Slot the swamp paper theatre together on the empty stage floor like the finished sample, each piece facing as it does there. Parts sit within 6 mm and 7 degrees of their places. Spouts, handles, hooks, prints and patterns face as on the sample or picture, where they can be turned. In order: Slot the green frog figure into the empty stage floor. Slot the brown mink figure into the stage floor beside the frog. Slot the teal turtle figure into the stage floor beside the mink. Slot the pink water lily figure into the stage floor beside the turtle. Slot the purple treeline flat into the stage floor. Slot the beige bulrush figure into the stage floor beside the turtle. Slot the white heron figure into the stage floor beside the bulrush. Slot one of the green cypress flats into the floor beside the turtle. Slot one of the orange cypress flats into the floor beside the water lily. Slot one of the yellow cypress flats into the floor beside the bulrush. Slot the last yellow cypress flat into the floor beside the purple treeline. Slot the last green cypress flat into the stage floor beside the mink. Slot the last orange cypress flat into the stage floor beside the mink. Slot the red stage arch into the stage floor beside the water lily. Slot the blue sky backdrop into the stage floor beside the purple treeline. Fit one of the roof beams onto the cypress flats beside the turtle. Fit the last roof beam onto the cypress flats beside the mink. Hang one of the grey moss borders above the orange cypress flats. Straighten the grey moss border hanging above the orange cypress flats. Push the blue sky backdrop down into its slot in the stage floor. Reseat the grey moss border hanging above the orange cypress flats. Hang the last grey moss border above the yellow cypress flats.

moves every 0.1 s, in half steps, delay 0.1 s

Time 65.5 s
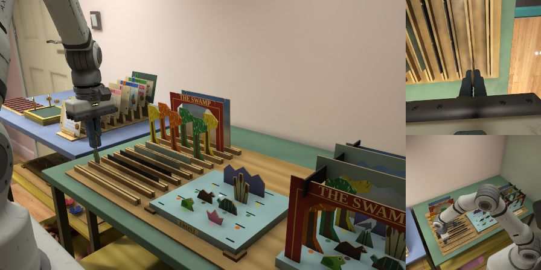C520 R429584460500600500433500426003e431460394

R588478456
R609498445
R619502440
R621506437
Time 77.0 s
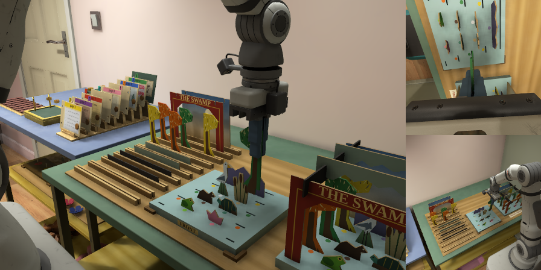C520 R525567398500600500568500573003e469447356

R499534499
R500518500
R500508500
R501502501
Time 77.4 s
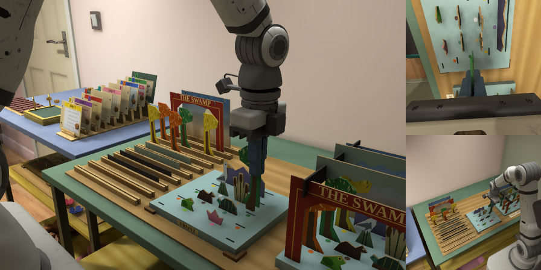C520 R524575397500600500566500575003e472449359

R500502500
R500502500
hold
hold
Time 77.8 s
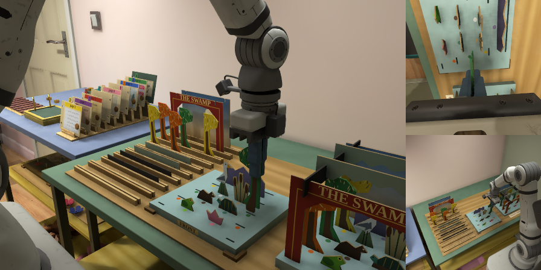C520 R525576397500600500567500575003e473450359

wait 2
R500504497
R500506494
R500508497
R500508500
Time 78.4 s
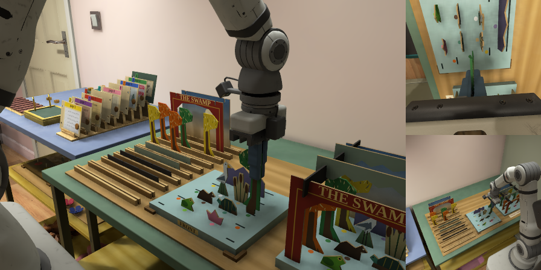C520 R525576397500600500567500575003e473450359

R500510500
R500510500
R500510500
R500510500
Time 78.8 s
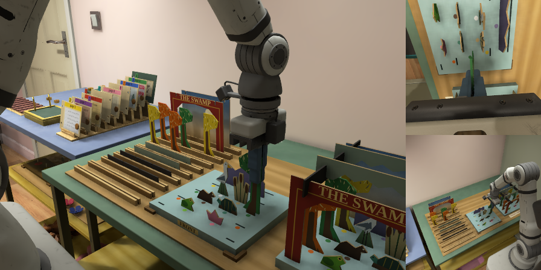C520 R525578397500600500567500575003e474451360

R500510500
R499508499
hold
R500500500
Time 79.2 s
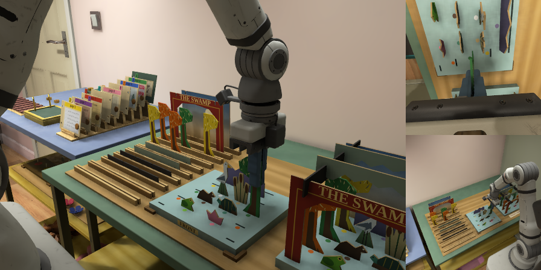C520 R525580397500600500567500575003e475451360

hold
hold
hold
hold
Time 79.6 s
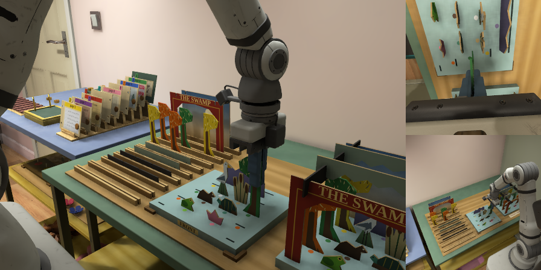C520 R525580397500600500567500575003e475451360

hold
R500500500500500500513
hold
hold
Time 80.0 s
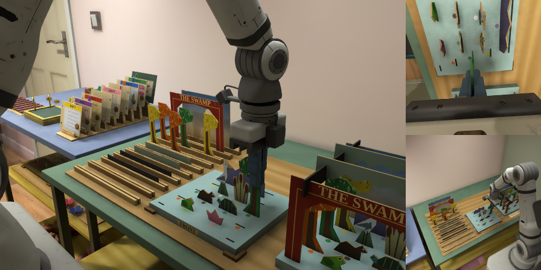C520 R525580397500600500567500575003e475451360

hold
hold
hold
hold
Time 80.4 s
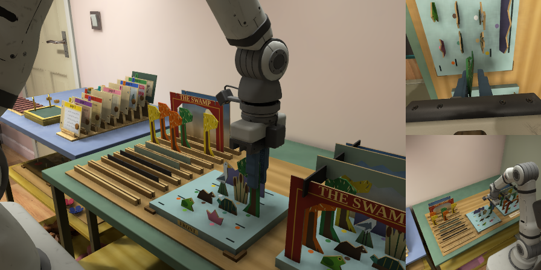C520 R525580397500600500567500575016e475451360

R499480499
R499458499
R497428503
R495414506
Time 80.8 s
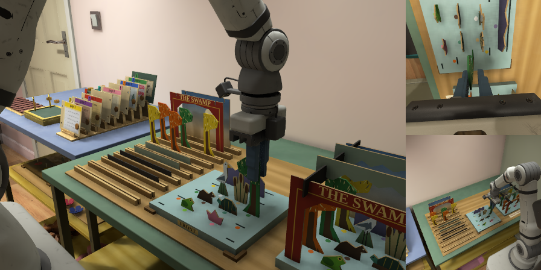C520 R524575397500600500567500575016e473450359

R489426515
R484454521
R481482534
R474496544
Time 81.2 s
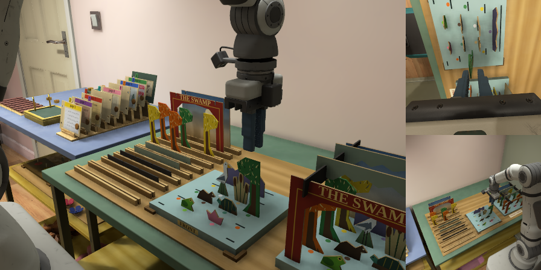C520 R522562400500600500567500575016e465446355

R455502568
R440502591500500500503
R425502610
R421504618
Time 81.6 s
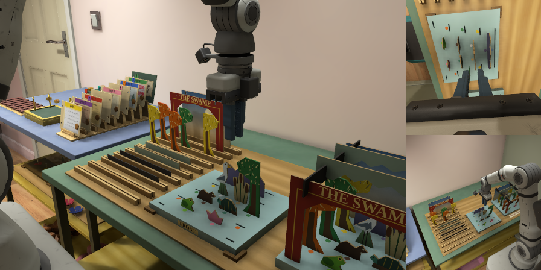C520 R513562415500600499567500575019e463446360

R419504621
R420504622501500501500
R420504622
R420504622
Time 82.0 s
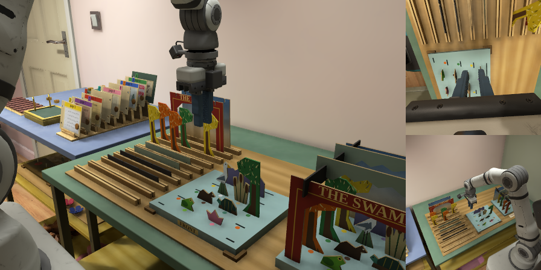C520 R497563439500600499567500575019e459450372

R420504622
R420504619
R424504615
R431504604
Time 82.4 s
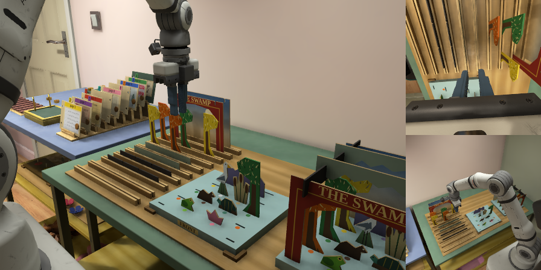C520 R481564464500600499567500575019e455457386

R448502579
R465502551
R484500524
R495500509
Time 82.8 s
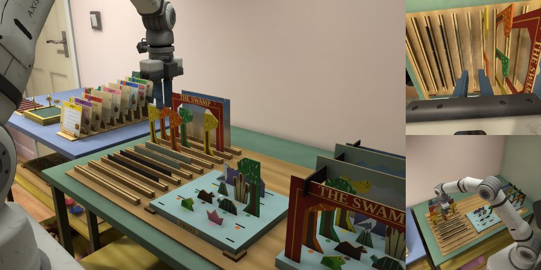C520 R472565478500600499567500575019e451465397

hold
hold
hold
R509490508
R515482516
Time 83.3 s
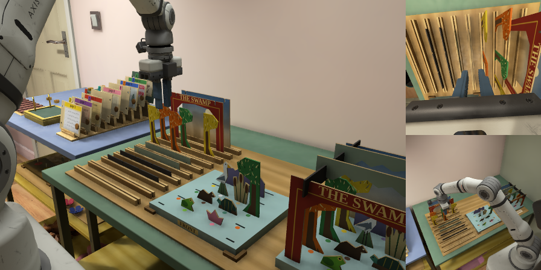C520 R472565479500600500567500575019e451465397

R524482527
R526496528
R521526524
R512556514
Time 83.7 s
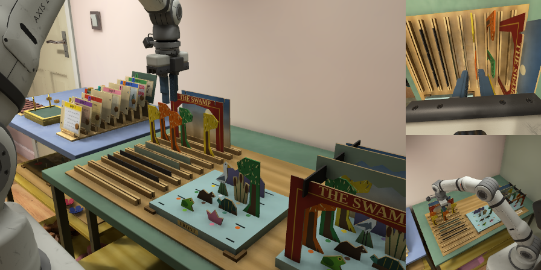C520 R476562484500600500567500575019e453468400

R505576507
R501576501
R500564500
R500544500
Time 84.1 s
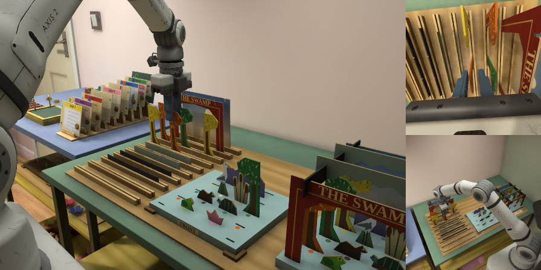C520 R477577485500600500567500575019e455475405

R500522500
hold
hold
R500500500500500500481
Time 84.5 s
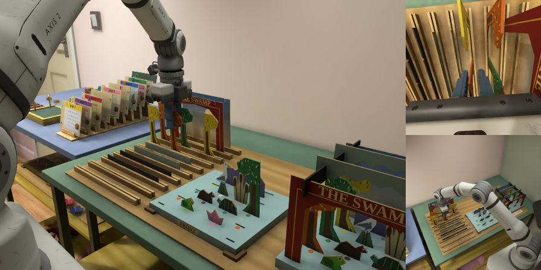C520 R477581485500600500567500575019e455477407

hold
hold
hold
hold
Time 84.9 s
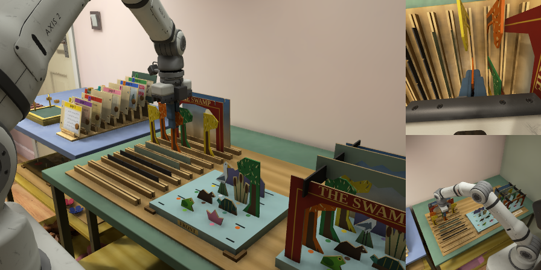C520 R478581485500600500567500575003e455477407

hold
R499480499
R500462497500502500500
R498444487500510500500
R497446476500518500500
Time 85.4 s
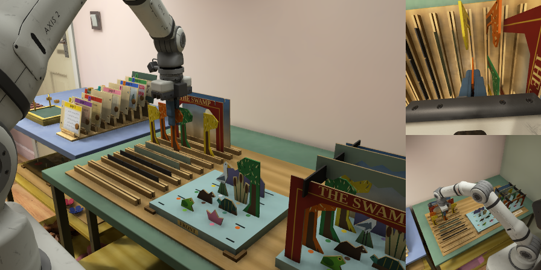C520 R477578485500600500567500574003e455475406

R497462470500520500500
R498482469500522500500
R498496460499530501500
R496498445499542501500
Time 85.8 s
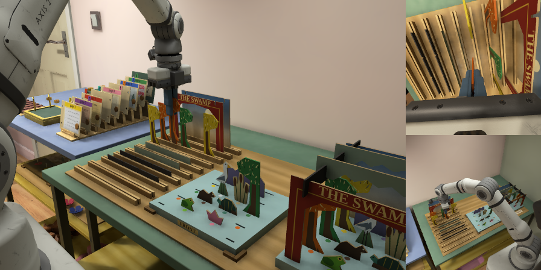C520 R477570480500600500576500565003e454469400

R494498417501562501500
R491500393501582501500
R490500370500598500500
R488500360499606501500
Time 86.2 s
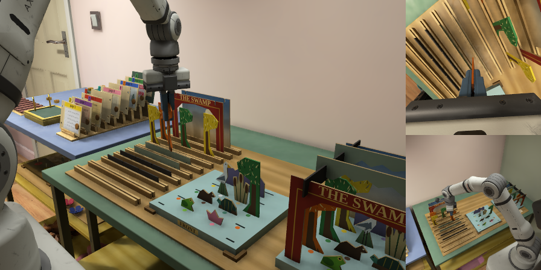C520 R476570465500600501596500529003e452459390

R494502357499612501500
R505502360499614501500
R531502367499614501500
R559502378499614501500
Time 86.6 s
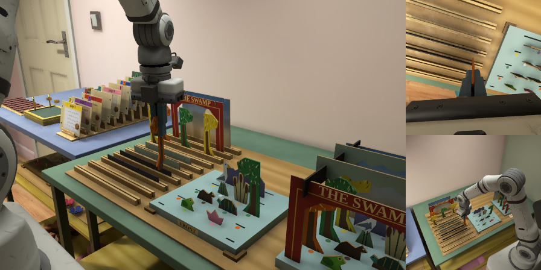C520 R474570436500600501589500455003e450448372

R585502391500614500500
R601502400499612499500
R610502405499612499500
R612502405499610499500
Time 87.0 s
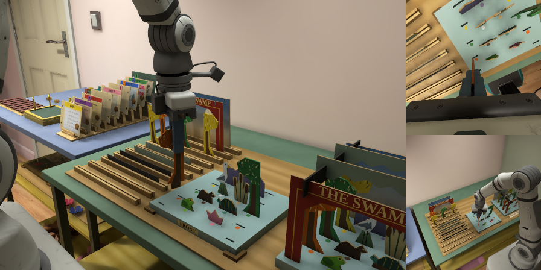C520 R489571413500600501531501405003e454444360

R608504409500606500500
R600504415500598500500
R584504430499582499500
R564504447499562499500
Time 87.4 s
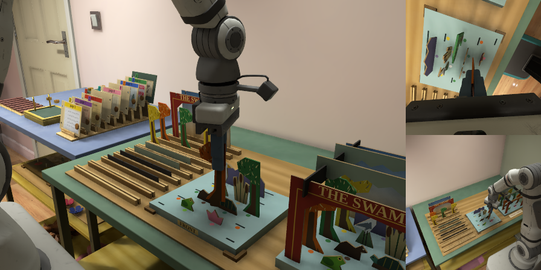C520 R509572395500600501459501409003e461444354

R538510470499536499500
R519518488499516499500
R507516498
R503508500
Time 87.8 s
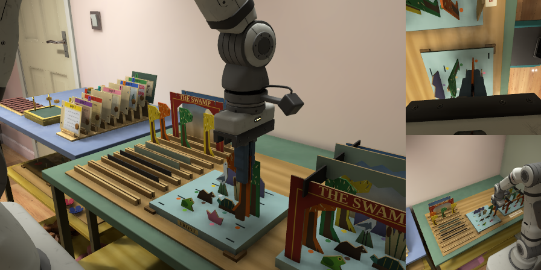C520 R518574387501600500434500425003e466445352

R501502499500500500500
R500502500
hold
R500502500
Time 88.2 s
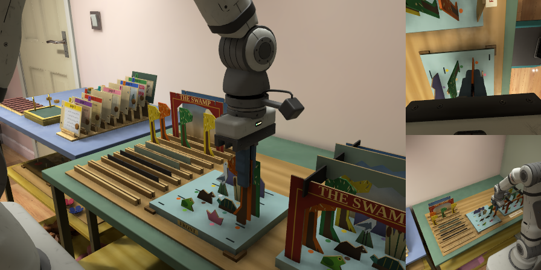C520 R518575387501600499434500425003e467446353

hold
hold
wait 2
R497502500
R496506502
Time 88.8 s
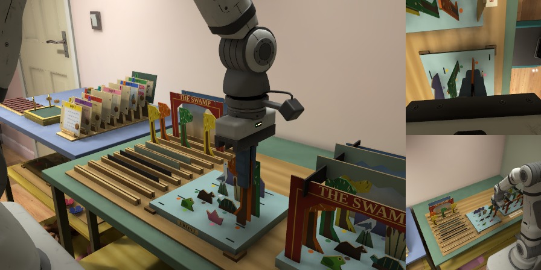C520 R518575387501600499434500425003e468446353

R499510501
R500510500
R500510500
R499508499
